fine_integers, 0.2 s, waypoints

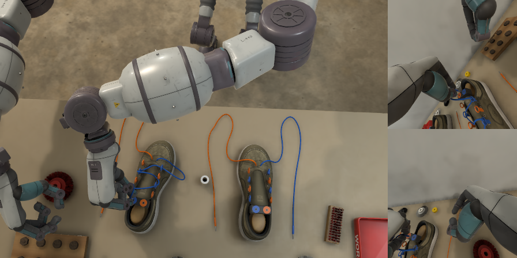R 999 -324 175, -5 69 -72, 98 -9 -15, 3, tips 24 41 133, 27 76 135, 8 54 93. L 940 -171 177, 16 45 -88, -98 0 -18, 0, tips 20 -48 153, 25 -68 155, 9 -55 79. Base. Camera 980 5 1023, -27 -6 -96, -16 99 -1
99932,-32386,17528,-18721,-16012,-5897,310,2428,4138,13294,2683,7573,13521,844,5402,9256,93967,-17077,17739,-19338,18478,2822,0,2036,-4775,15340,2456,-6778,15522,876,-5545,7866,0,0,0

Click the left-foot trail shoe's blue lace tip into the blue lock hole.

99933,-32373,17522,-18720,-16011,-5895,307,2428,4147,13293,2679,7571,13514,843,5407,9272,93997,-17117,17681,-19297,18431,2826,0,2210,-6021,14964,2647,-5457,15061,877,-5551,7864,4,-1,1
